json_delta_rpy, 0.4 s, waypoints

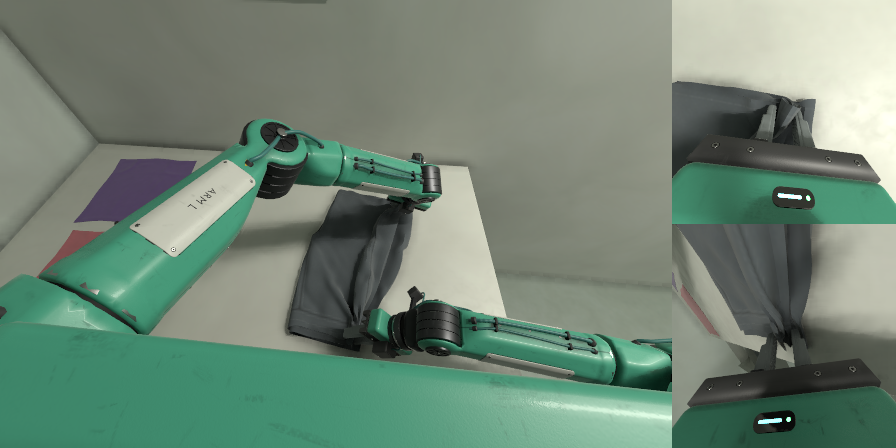R 285 -18 828, 4 67 -74, -20 -72 -67, 22. L 682 -134 826, 43 10 -90, -14 -98 -17, 24. Base. Head 6 54. Camera 127 5 1482, 58 6 -82, 10 -100 0

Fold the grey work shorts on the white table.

{"right": {"position": {"x": -1.5, "y": -21.0, "z": 17.1}, "rotation": {"roll": -3.1, "pitch": 0.3, "yaw": 0.0}, "grip": 0.23}, "left": {"position": {"x": -1.8, "y": -17.8, "z": 22.3}, "rotation": {"roll": -2.0, "pitch": -1.9, "yaw": -0.8}, "grip": 0.25}, "base": {"forward": 0.1, "left": 0.0, "turn_left": 0.0}, "head": {"pan": 0.0, "tilt": -0.1}}
